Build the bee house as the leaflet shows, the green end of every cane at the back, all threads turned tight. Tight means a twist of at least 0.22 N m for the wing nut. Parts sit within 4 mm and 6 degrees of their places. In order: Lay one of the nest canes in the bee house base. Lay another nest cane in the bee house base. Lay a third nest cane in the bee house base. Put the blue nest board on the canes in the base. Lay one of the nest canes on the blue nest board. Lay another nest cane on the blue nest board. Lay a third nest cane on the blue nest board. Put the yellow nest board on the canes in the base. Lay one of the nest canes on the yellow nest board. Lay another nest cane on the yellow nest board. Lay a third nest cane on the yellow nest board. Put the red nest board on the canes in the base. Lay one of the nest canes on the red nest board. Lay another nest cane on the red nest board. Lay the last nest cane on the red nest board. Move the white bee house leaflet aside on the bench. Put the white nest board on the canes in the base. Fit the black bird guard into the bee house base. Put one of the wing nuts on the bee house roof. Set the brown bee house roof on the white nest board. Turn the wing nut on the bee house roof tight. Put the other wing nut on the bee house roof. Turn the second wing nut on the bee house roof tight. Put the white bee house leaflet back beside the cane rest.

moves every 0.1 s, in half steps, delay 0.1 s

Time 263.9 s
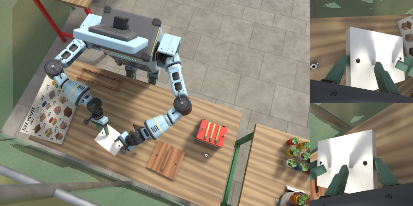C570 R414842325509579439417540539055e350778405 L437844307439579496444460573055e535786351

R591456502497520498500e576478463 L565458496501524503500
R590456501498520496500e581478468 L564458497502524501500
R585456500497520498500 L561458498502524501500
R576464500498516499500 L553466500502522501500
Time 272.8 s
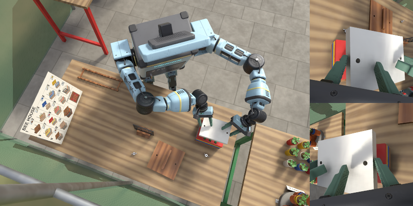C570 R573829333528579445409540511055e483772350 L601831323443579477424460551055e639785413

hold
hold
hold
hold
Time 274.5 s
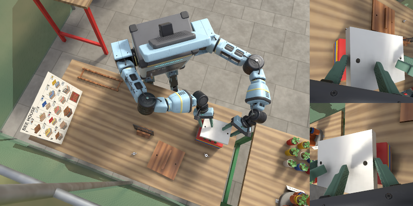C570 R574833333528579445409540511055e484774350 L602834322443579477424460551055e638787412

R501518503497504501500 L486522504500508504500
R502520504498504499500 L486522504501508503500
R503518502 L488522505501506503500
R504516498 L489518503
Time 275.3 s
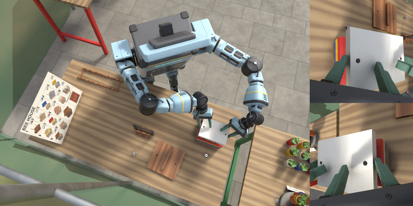C570 R573840334525579444409539515055e486778350 L601842323441578479427459554055e638791411

hold
R505510496 L492510502
R505522496 L492524502
R504536498 L491538504
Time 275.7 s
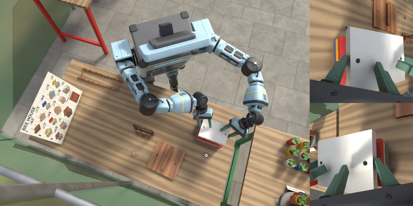C570 R573841334525579444409539515055e486779350 L601844323441578479427459554055e637792411

R504542498 L491544504
R504540498e508518502 L492542502
R504528498 L493528500
R495512501 L501512498
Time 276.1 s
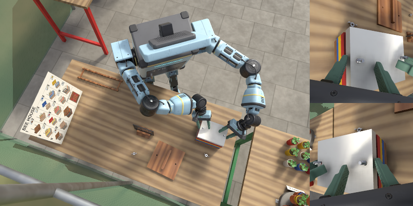C570 R573851334525579444409539515055e487784350 L601853323441578479427459554055e636797410

R485500505 L509502496
R486498504498500499500 L511498497
hold
hold
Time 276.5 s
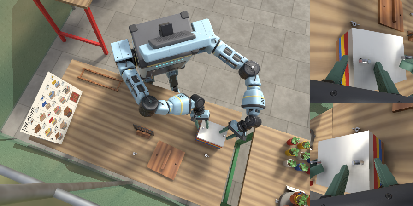C570 R571852335526578444409540514053e485784349 L602854322440577480428458555054e635797409

hold
R498484499 L500486500
R498468499 L500468500
R497446501 L499444502
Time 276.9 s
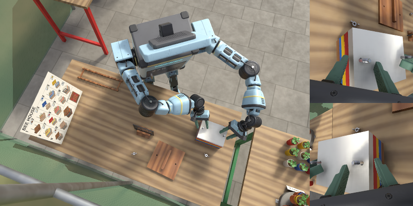C570 R571851334526578444409540514053e485783349 L602853322440577480428458555054e636797409

R488436500502494501500 L499430506501504498500
R453454501510478503500 L498434524505510491500e508454507
R416484502517464507500 L497452542507516483500
R397504503518456508500e371484468 L494464547506520481500
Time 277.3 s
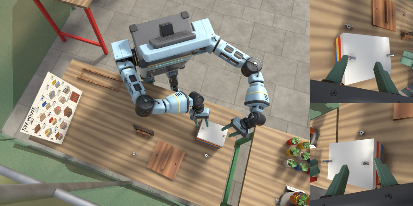C570 R564839335530581450408538505053e470775344 L602839326442580484429460558054e638787412

R396514505519454511500 L494472547506522481500
R396516505517454514500 L497476549506522481500
R396514505516454516500 L494478550503522479500
R391514505514454520500 L490478550501522478500
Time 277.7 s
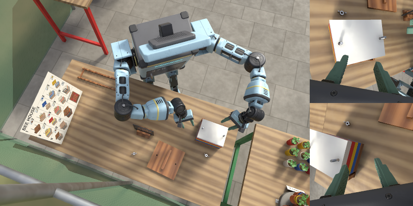C570 R544841335536588470407531481053e449774341 L601833335452588495433467566054e639782414

R390512504511454520500e410494513 L488478549500524477500
R391510502509454521500e418492518 L488478549500526477500
R392510500508452523500 L487478550498526476500
R392510500505452524500 L488478549497526477500
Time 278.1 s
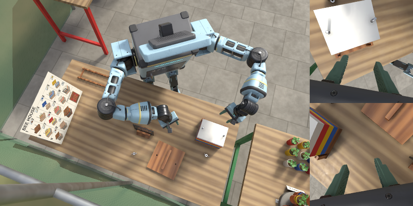C570 R520843336529595489415521452053e428774344 L599828346468595502441478578054e641777418

R389510501503452523500 L488478549497526477500
R388508498501450522500 L487476548494526478500
R391508497500450523500e443494527 L488476546493526480500
R398508497499454522500 L490478542495526481500
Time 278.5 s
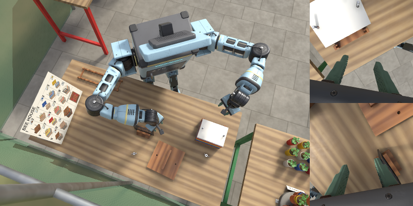C570 R492846335513599500439508421053e409774351 L596822358488599503458493590054e643771423

R411506498496460519500 L491482536496522484500e500478512
R435506497497470512500 L494486527497516489500
R458504497498480508500 L495490518498512492500
R479502497 L498496508
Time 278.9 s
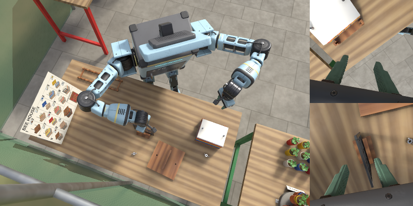C570 R475847335501600500462501407053e401775356 L594818365499600500471500596054e643768425

R494500499499498502500
hold
hold
hold
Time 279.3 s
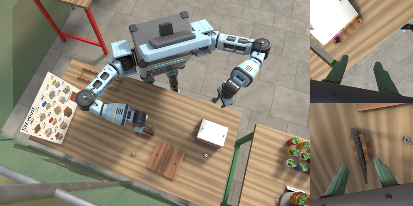C570 R473847335500600500464500407053e400775356 L594818365500600500473500596054e643767425

hold
hold
L497500501
hold
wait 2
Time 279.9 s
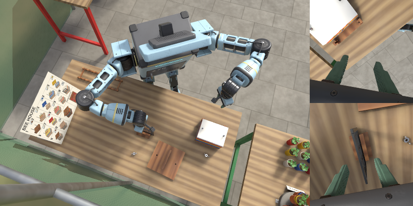C570 R473847335500600500464500407053e401775356 L593818366500600500473500596054e643767425

R502508501500498500477
R501518503
R498526503500498500500
R498528503
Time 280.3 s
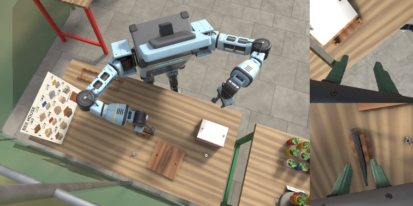C570 R473850335500600500465500406031e401776356 L594818366500600500473500596054e643767425

R499530502500498500500
R500530500
R500528500
R500522500
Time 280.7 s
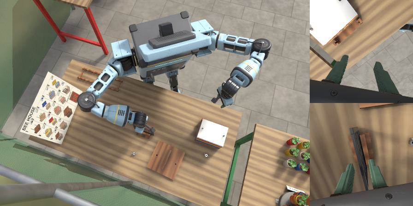C570 R473857335500600500466500406030e401779355 L594818366500600500473500596054e643767425

R499514502
hold
hold
hold
R500498500500500500470
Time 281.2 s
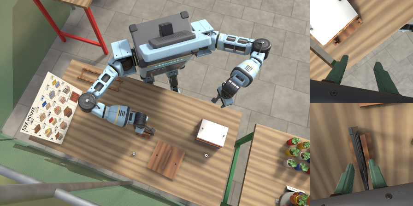C570 R473859335500600500466500406030e401780354 L593818366500600500473500596054e643767425

hold
hold
hold
hold
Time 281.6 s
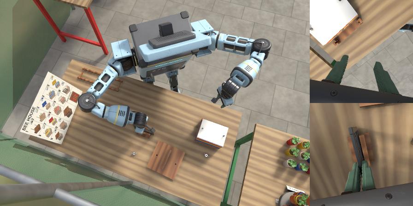C570 R473859335500600500466500406005e401780354 L594818366500600500473500596054e643767425

hold
R501492498e503490499
R501478498e499484502
R507458504e501480503 L503498502
R521440512500498500500e507472500 L509496505
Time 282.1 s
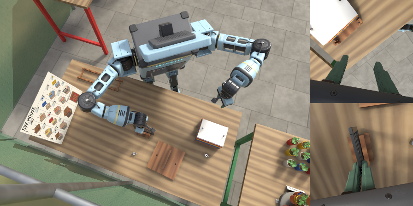C570 R473857335500600500466500406005e401778355 L593818366500600500473500596054e643767425

R545442526500496500500e529472486 L520494509
R573464542502494501500e556478470 L533492514
R591482550500494500500e579478462 L541488517
R598488554500494500500 L545486519
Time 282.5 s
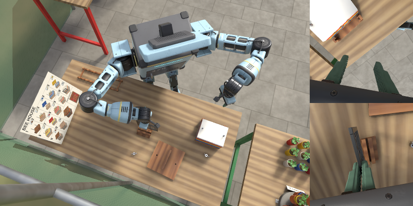C570 R485845342500600500470500405005e413771349 L599816368500600500473500596054e645768431

R595492555500494500500 L545488519
R594490554500494500500 L543486518
R594490554500494500500e603486481 L541488517
R595488555501492498500e605484489 L543490518
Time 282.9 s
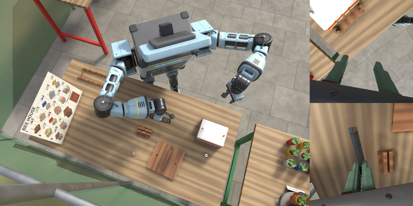C570 R504843353499600500473499404005e429770344 L607814372500600500473500596054e647770437

R596488553501492498500 L542490519
R594488554500494500500 L542490519
R594486554498494499500 L543488518
R594488554500494500500 L543488518
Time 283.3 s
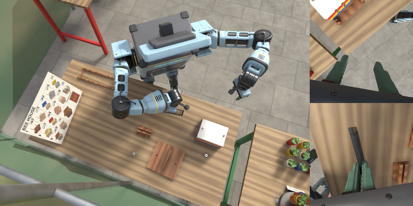C570 R527840367499600500479499402005e459767344 L618811376500600500473500596054e650772446

R593490551501494498500 L540488518
R588492548501494498500e588494527 L537490516
R569496540500494500500e570494526 L530492512
R547500527e549504519 L520494509
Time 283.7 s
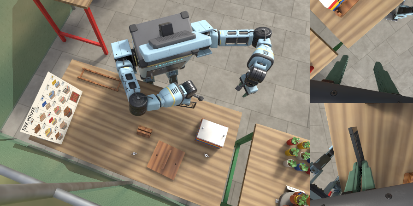C570 R545839377499600500483500401005e475767348 L626809380500600500473500596054e651773450

R524502514 L511498504
R509502505 L504500500500500500500
hold
hold
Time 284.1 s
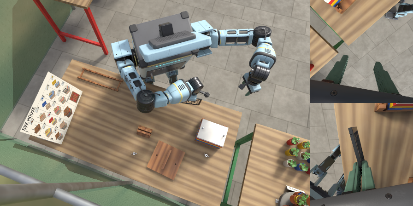C570 R552839381499600500485500401005e483767351 L629808381500600500473500596054e651774452

R498500499
hold
hold
R498500499
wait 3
R500500500 B501501499
B503505497
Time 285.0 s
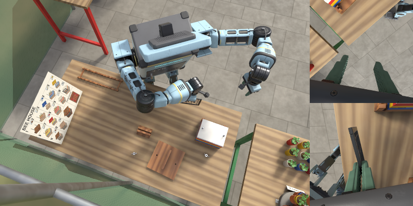C570 R551839381499600500485500401005e482767351 L629808381500600500473500596054e651774452

L500500500 B507510495
B511515492
B514520488
B517525486
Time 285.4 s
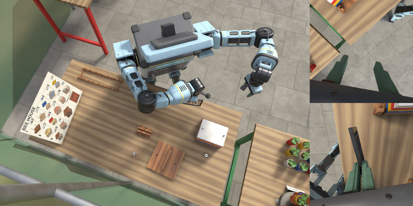C570 R555839379500600500483500401005e485767349 L632808378500600500474500597054e655774448

B520528484
B522531482
B524533481
B525534480
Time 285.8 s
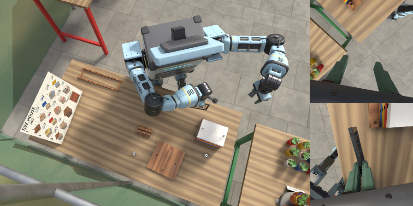C570 R565839371500600500478500402005e494767345 L642808366500600500479500598054e669774436

B526535480
B525535480
B525534480
B524533481
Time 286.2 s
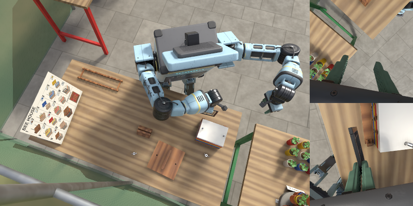C570 R578839361499600500472500404005e506767339 L655808351500600500485500599054e686774419

B522531482
B519528484
B517524486
B514520488
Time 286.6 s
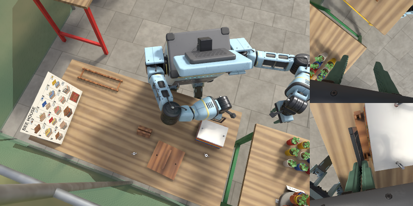C570 R590839350499600500466500406005e517767333 L666808335500600500491500600054e702774400

B511515491
B507510494
B504505497
hold
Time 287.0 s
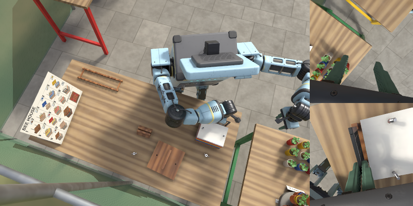C570 R595839345499600500464500407005e521767330 L670808329500600500494500600054e707774394

hold
hold
hold
hold
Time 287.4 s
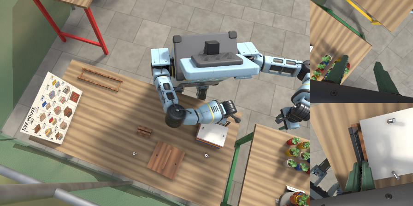C570 R594839345499600500464500407005e521767330 L670808329500600500494500600054e707774394

R502504501 L501500503
R501510503
R501512503 L500500504
R501510503501498498500
